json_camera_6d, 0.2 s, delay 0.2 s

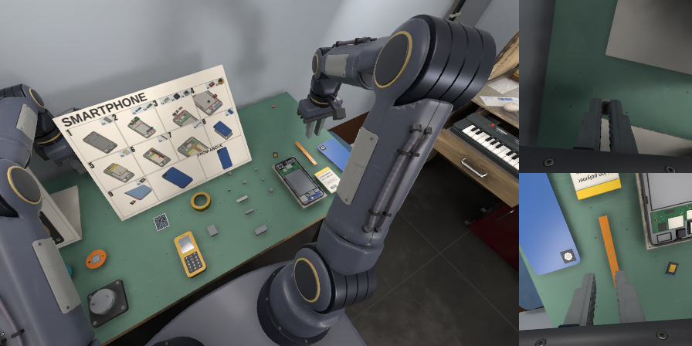R 164 -124 744, 0 58 81, -93 30 -22, 19. L -517 -15 703, 2 60 80, 63 61 -48, 7. Base. Camera 638, 0 -58 -82
{"right": {"position": [0.164, -0.124, 0.744], "rotation": [0.373, 0.757, -0.537, -0.928, 0.301, -0.220], "gripper": 0.019}, "left": {"position": [-0.517, -0.015, 0.703], "rotation": [0.774, -0.517, 0.366, 0.633, 0.609, -0.479], "gripper": 0.007}, "base": [0.000, 0.000, 0.000]}

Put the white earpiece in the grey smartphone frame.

{"right": {"position": [0.164, -0.124, 0.744], "rotation": [0.373, 0.758, -0.536, -0.928, 0.302, -0.220], "gripper": 0.019}, "left": {"position": [-0.515, -0.048, 0.661], "rotation": [0.861, -0.416, 0.294, 0.509, 0.698, -0.503], "gripper": 0.007}, "base": [0.000, 0.000, 0.000]}
